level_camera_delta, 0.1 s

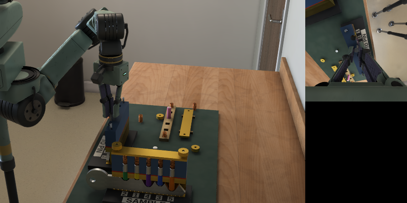R -106 578 1121, 0 100 0, -90 0 44, 11. Base. Camera 744, 1 44 90, 100 -2 0

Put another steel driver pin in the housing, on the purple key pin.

R500506500500500500496 B500500500
